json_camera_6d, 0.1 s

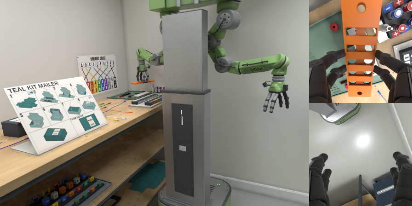R 681 27 1242, 5 97 22, 87 -15 47, 126, tips 18 -74 147, 18 74 147, -18 74 147, -18 -74 147. L -105 -196 2005, 5 97 22, 62 15 -77, 53, tips 18 34 146, 18 -35 146, -18 -35 146, -18 34 146. Base. Camera 370, -5 -97 -22
{"right": {"position": [0.681, 0.027, 1.242], "rotation": [-0.495, -0.164, 0.853, 0.867, -0.151, 0.474], "gripper": 0.126, "thumb": [0.018, -0.074, 0.147], "index": [0.018, 0.074, 0.147], "middle": [-0.018, 0.074, 0.147], "ring": [-0.018, -0.074, 0.147]}, "left": {"position": [-0.105, -0.196, 2.005], "rotation": [0.782, -0.177, 0.598, 0.622, 0.146, -0.769], "gripper": 0.053, "thumb": [0.018, 0.034, 0.146], "index": [0.018, -0.035, 0.146], "middle": [-0.018, -0.035, 0.146], "ring": [-0.018, 0.034, 0.146]}, "base": [0.000, 0.000, 0.000]}

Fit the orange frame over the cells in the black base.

{"right": {"position": [0.681, 0.027, 1.242], "rotation": [-0.495, -0.165, 0.853, 0.867, -0.151, 0.474], "gripper": 0.126, "thumb": [0.018, -0.074, 0.147], "index": [0.018, 0.074, 0.147], "middle": [-0.018, 0.074, 0.147], "ring": [-0.018, -0.074, 0.147]}, "left": {"position": [-0.059, -0.215, 2.002], "rotation": [0.912, -0.136, 0.386, 0.406, 0.185, -0.895], "gripper": 0.038, "thumb": [0.018, 0.005, 0.136], "index": [0.018, 0.008, 0.129], "middle": [-0.018, 0.008, 0.129], "ring": [-0.018, -0.007, 0.130]}, "base": [0.000, 0.000, 0.000]}
